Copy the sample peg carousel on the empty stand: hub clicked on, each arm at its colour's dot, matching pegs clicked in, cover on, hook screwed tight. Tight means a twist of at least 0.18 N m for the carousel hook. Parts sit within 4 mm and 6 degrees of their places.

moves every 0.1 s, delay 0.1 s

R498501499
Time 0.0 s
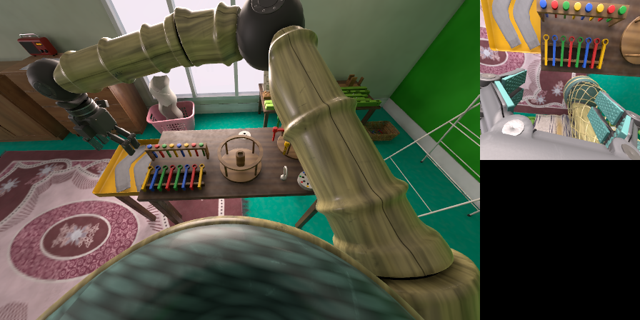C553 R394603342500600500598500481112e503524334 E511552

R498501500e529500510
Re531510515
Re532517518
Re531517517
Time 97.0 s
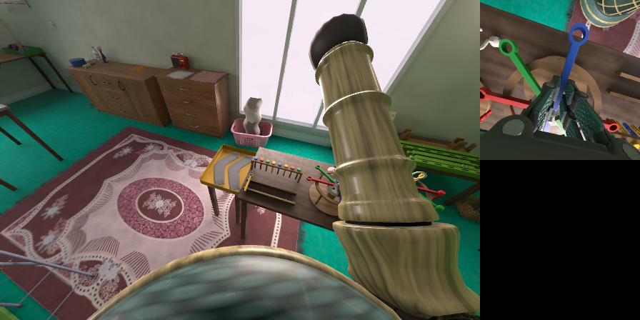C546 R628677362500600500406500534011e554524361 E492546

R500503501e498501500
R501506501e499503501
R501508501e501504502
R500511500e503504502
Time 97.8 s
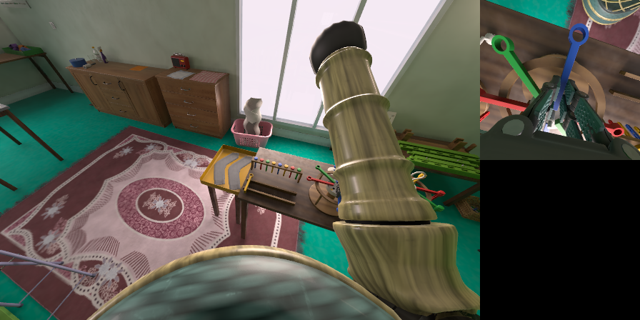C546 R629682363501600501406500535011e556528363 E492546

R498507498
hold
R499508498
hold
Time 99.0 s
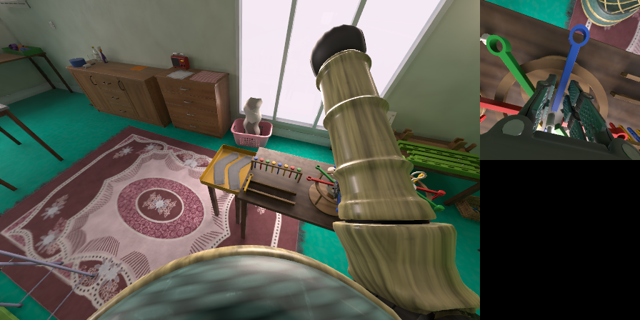C546 R629683363500600500406500534025e557529364 E492546

R498485500500499500500
R493474501500495500500e482479491
R485469504500489500504e474474488
R468478508500476500500e469475487
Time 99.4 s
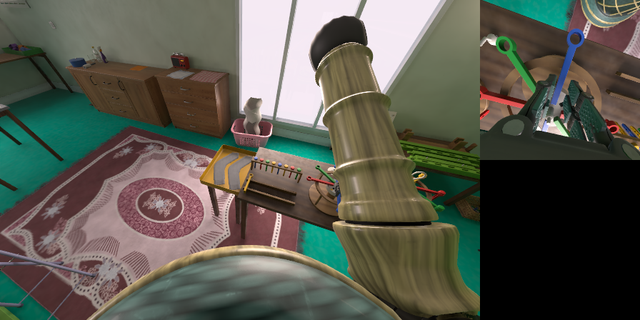C546 R627676363500600500405500531025e553524361 E492546

R452493512500464500500
R445501514500458499500
R444502514499457499500
R443500514499457500500e468484486
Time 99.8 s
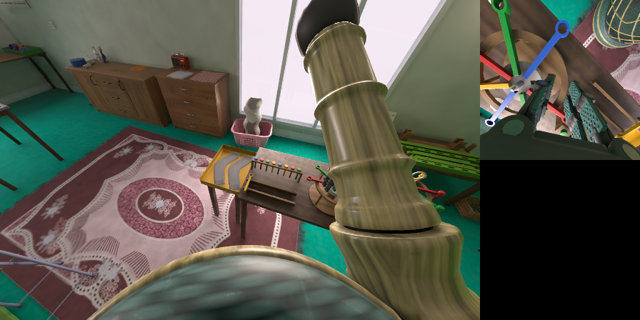C546 R609670368500600501401500484029e541514356 E492546

R443500514500457500500e470486486
R442501515500457500500
R443501515499458501500
R444501515499458501500
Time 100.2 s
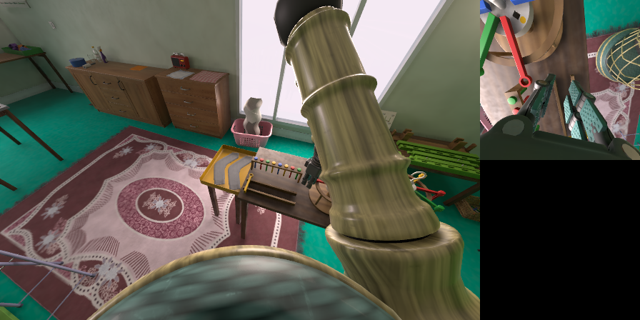C546 R585670374501600500432501427029e528509351 E492546

R444501514500457500500e476490486
R443501514500457500500e475492486
R443500515500458501500e476493487
R444501514500458501500e488491489
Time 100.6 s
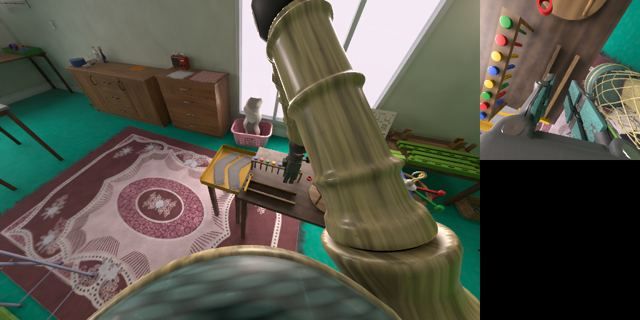C546 R560670381501600500491500400029e517506345 E492546

R445501514500458500500e493491491
R445501514500458500500e487495491
R444501515500458500500e482499491
R444507514500458500500e490503497
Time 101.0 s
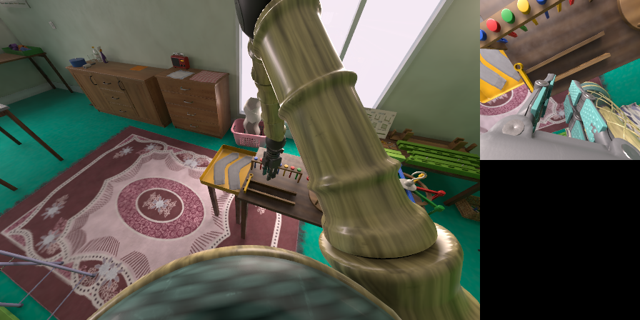C546 R535670387501600500553500415029e510505341 E492546

R448515513500461501500e496508504
R459531511500470501500e497521513
R472545508500479501500e498532520
R485552504500489501500e502537524
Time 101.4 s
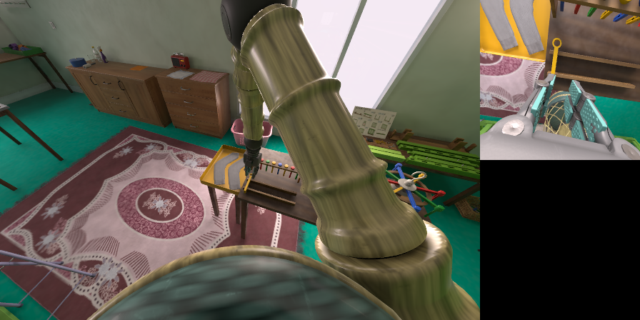C546 R516674392501600500588500453029e505511343 E492546

R495550501e504536522
R500539500501500500500e506527516
R502525499e506516510
R501513499e504506505
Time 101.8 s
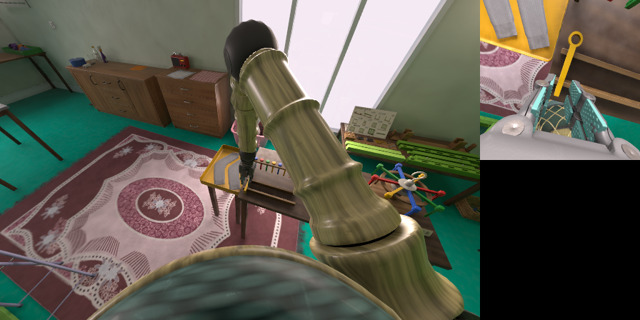C546 R510697393500600499594499467029e505527352 E492546

R501507499e503501502
R501503500e501497499
Re499497498
hold
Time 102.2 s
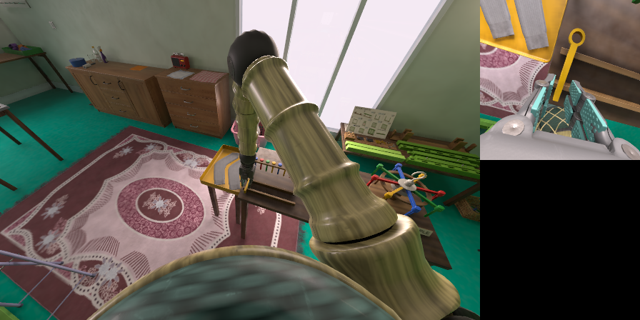C546 R510700394500600500594500467029e506530354 E492546

hold
R501506500500501500500
R501511500
R501514501500501501500
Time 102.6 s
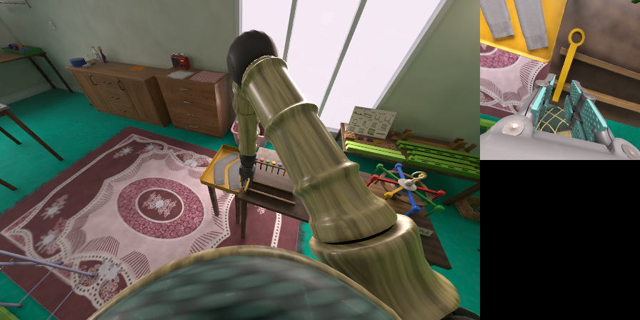C546 R510701394500600500594500466029e506530355 E492546

R500514501
R499512500500501500500
R499509499500501500472
R499506499500500500500
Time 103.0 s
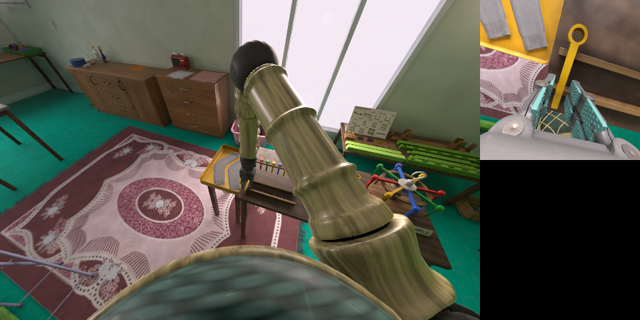C546 R510706394500600500594500465029e507535357 E492546

hold
hold
R500500500
R500492500
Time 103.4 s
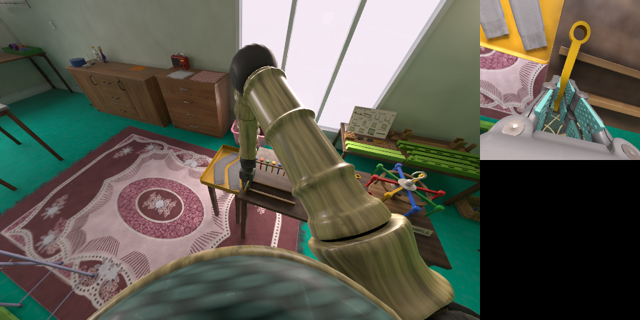C546 R510708394500600500594500465011e507536357 E492546

R501482500
R501465499
R500451499
R501442500
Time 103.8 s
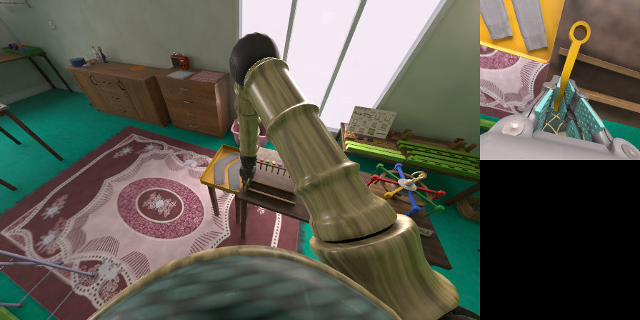C546 R510699394500600500594501465011e507529354 E492546

R504441499499498499500
R515445497499490499500e508452473
R529453494500482500500e526455480
R545469491500473500500e547464492
